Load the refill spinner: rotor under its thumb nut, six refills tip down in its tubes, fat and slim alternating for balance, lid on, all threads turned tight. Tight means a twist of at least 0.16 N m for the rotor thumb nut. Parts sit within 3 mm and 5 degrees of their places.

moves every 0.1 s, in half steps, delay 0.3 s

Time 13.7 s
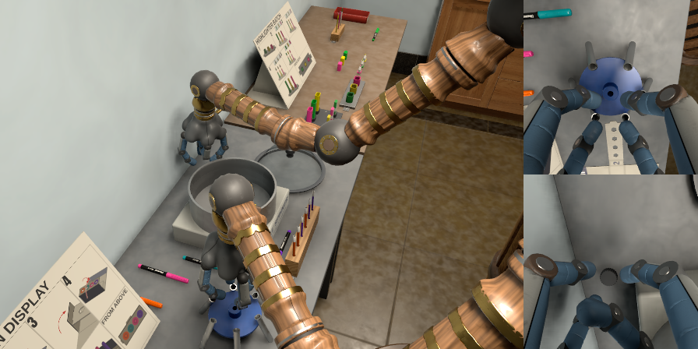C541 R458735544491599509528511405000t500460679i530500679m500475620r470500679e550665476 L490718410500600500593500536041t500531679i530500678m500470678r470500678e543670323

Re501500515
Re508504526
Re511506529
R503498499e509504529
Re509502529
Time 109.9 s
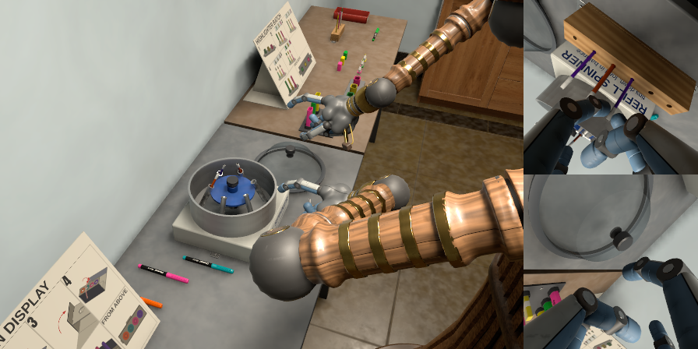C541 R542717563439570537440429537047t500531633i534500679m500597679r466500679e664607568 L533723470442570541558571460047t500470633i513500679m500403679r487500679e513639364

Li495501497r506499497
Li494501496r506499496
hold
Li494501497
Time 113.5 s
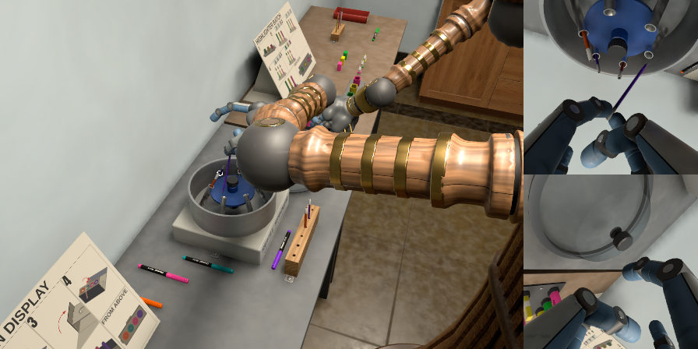C541 R542717563439570537440429537047t500531633i534500679m500597679r466500679e664607568 L485687495430570514547560435047t500470633i511500679m500403679r490500678e508608389

L498526487e501510496
L497530484e502514494
L495542477e503522491
L493550472e503526486
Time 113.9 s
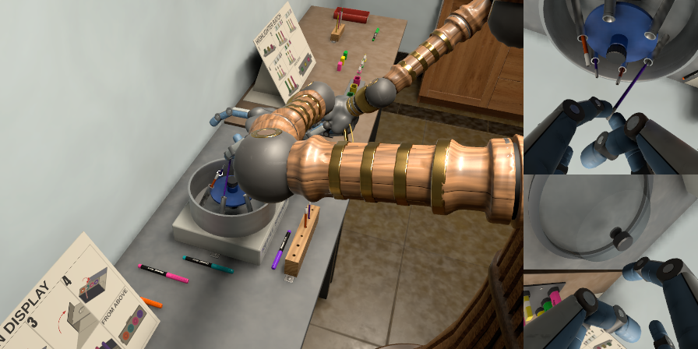C541 R542717563439570537440429537047t500531633i534500679m500597679r466500679e664607568 L485690493431570517547562438047t500470633i511500679m500403679r490500678e507610385

L493550472e505528487
L495544477e505526491
L495532483
L500520489
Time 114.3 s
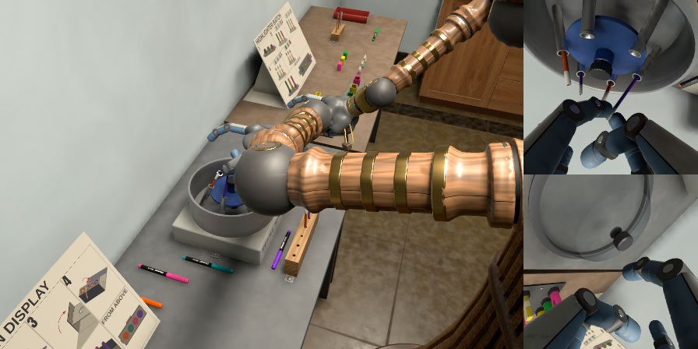C541 R542717563439570537440429537047t500531634i534500679m500597679r466500679e664607568 L484700489431570517548562437047t500469633i511500679m500403679r490500678e507614383

L500508494
hold
hold
hold
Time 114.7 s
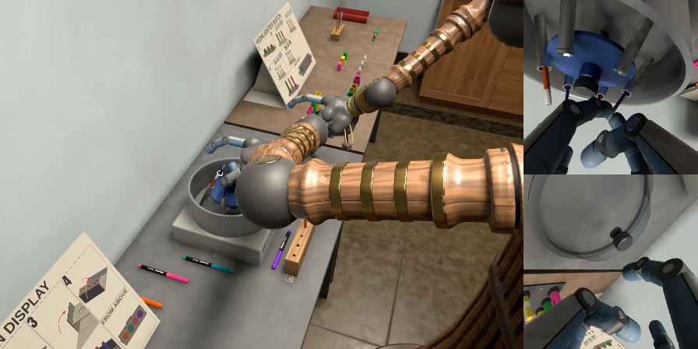C541 R542717563439570537440429537047t500531633i534500679m500597679r466500679e664607568 L483707486431570517547562438047t500470633i511500679m500403679r490500678e508618380

Li503500500r497500500
hold
hold
Li503500500r497500500
Li503500500r497500500
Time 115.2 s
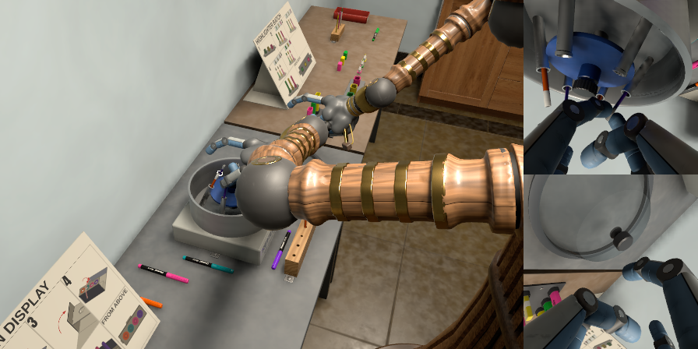C541 R542717563439570537440429537047t500531633i534500679m500597679r466500679e664607568 L482707486431570517547562438047t500470633i511500678m500403679r489499678e508618380

Li503500500r497501500
Lr497501501
hold
hold
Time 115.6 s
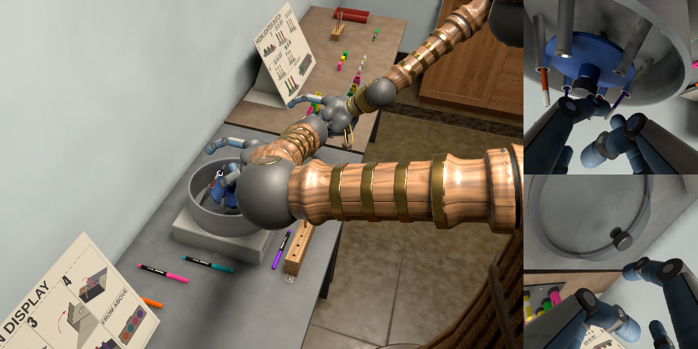C541 R542717563439570537440429537047t500531634i534500679m500597679r466500679e664607568 L482707486431570517548562437047t500469633i515500678m500403679r486499678e508618380

L506486500
L511474504
L521464507
L532462507503496499500e501486515
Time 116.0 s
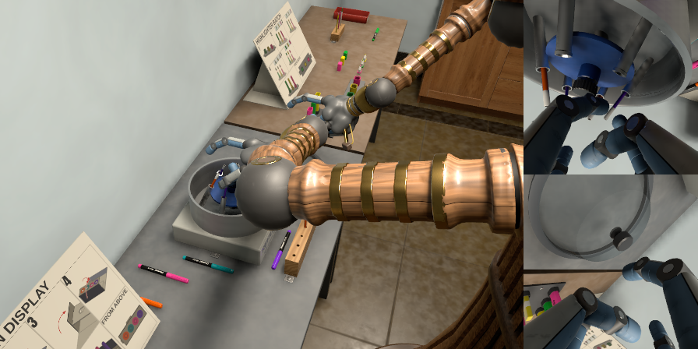C541 R542717563439570537440429537047t500531634i534500679m500597679r466500679e664607568 L483707486431570517548562437047t500469633i517500678m500403679r483500679e508618380

L554476504509490499500e508502520
L575494499513484498500e515522522
L592508496516480497500e525542526
L601512497518478496500e532552528
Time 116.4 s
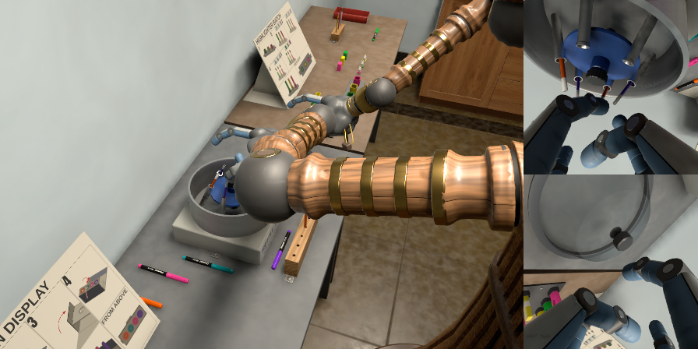C541 R542717563439570537440429537047t500531633i534500679m500597679r466500679e664607568 L488700488431570517549563440047t500470633i517500678m500403679r483500679e507616381

L603518496518476496500e537556532
L603520496518476496500e541556533
L603524498518478496500e546558533
L599526496518478496500e549558534
